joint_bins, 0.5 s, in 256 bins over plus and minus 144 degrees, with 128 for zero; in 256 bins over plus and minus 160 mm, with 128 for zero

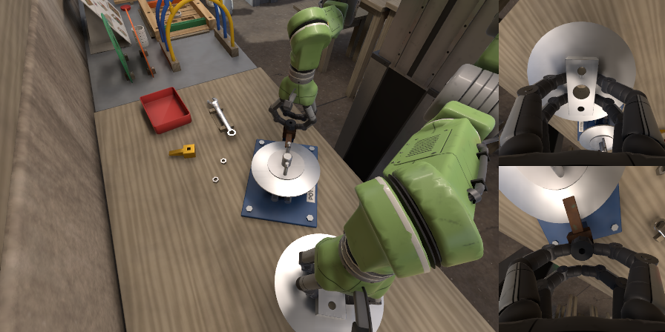R joints -34 -38 35 108 131 134 -143, 271 -70 916, 0 0 -100, 60 -80 0, 23, tips 18 -19 131, 18 20 130, -18 5 130, -18 -7 130. L joints 17 -12 57 63 127 139 -109, 473 317 975, 0 -1 -100, 78 -62 0, 35, tips 19 25 146, 18 -26 146, -18 -26 146, -18 25 146. Torso joints 837. Base. Camera 631 332 1416, -29 -52 -80, -88 48 0

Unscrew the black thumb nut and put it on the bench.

128 126 132 128 125 132 119 17 128 128 128 128 128 128 128 128 128 128 128 128 128 128 128 128 128 128 128 40 128 128 128 128 128 128 128 128 128 128 128 128 128 128 128 128
